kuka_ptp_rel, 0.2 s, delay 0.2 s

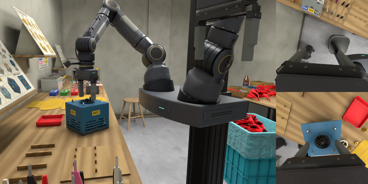R joints 17 36 30 111 -50 52 28, 427 -170 156, 0 0 -100, 31 -95 0, 88. L joints 4 -6 -25 102 -21 74 -24, 299 439 343, 0 0 -100, 0 -100 0, 110. Torso joints 583. Base. Camera 654 744 337, -46 -87 -17, -88 47 2

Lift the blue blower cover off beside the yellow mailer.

R: PTP_REL {A1 -0.13, A2 0.48, A3 -0.41, A4 0.08, A5 -0.50, A6 -0.52, A7 0.37}
